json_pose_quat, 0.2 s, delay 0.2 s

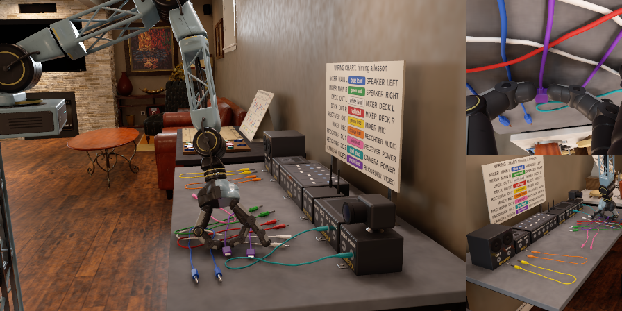R 571 -387 12, 2 -44 -90, 97 -22 13, 12, tips 0 -22 159, 30 106 171, 0 14 161, -30 97 176. Camera 284 -1398 469, 29 94 -20, 95 -30 -3
{"arm": {"position": [0.571, -0.387, 0.012], "rotation": [0.184, 0.771, 0.595, -0.131], "gripper": 0.012, "thumb": [0.000, -0.022, 0.159], "index": [0.030, 0.106, 0.171], "middle": [0.000, 0.014, 0.161], "ring": [-0.030, 0.097, 0.176]}}

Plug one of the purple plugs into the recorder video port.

{"arm": {"position": [0.570, -0.387, 0.032], "rotation": [0.182, 0.771, 0.596, -0.134], "gripper": 0.000, "thumb": [0.000, -0.006, 0.151], "index": [0.030, 0.094, 0.177], "middle": [0.000, -0.009, 0.148], "ring": [-0.030, 0.093, 0.178]}}
